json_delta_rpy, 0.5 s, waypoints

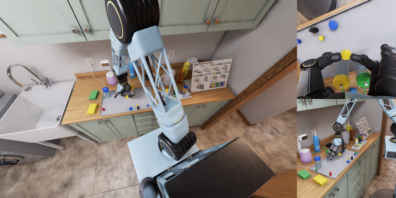R 604 126 987, 1 0 -100, 60 80 0, 24, tips 0 -26 158, 30 107 171, 0 21 161, -30 102 173. Camera 6 173 1733, 53 -24 -81, -41 -91 0

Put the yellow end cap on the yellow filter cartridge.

{"arm": {"position": {"x": -17.6, "y": -83.2, "z": 92.7}, "rotation": {"roll": -0.1, "pitch": 0.1, "yaw": -16.2}, "grip": 0.06, "thumb": {"thumb_x": 0.0, "thumb_y": 6.4, "thumb_z": -3.1}, "index": {"index_x": 0.0, "index_y": -9.5, "index_z": 4.5}, "middle": {"middle_x": 0.0, "middle_y": -10.4, "middle_z": -5.0}, "ring": {"ring_x": 0.0, "ring_y": -7.0, "ring_z": 2.7}}}
